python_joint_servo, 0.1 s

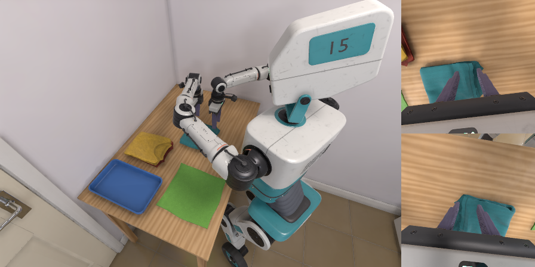R joints 94 16 -95 90 93 -86 44, 459 -29 857, 0 0 -100, -48 88 0, 50. L joints 94 3 -100 52 99 -85 -103, 576 32 854, 1 0 -100, 48 -88 0, 50. Torso joints 293. Base. Camera -138 540 1662, 54 -41 -74, -62 -79 -1
right.servo_j([1.634, 0.287, -1.659, 1.566, 1.631, -1.501, 0.776])
right.gripper.move(0.050)
left.servo_j([1.645, 0.059, -1.751, 0.910, 1.730, -1.478, -1.805])
left.gripper.move(0.050)
torso.move(0.293)
base.move(0.000, 0.000, 0.000)

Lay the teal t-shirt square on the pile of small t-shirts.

right.servo_j([1.632, 0.262, -1.655, 1.552, 1.630, -1.503, 0.770])
left.servo_j([1.646, 0.093, -1.747, 0.941, 1.730, -1.483, -1.791])
base.move(0.002, 0.000, -0.025)
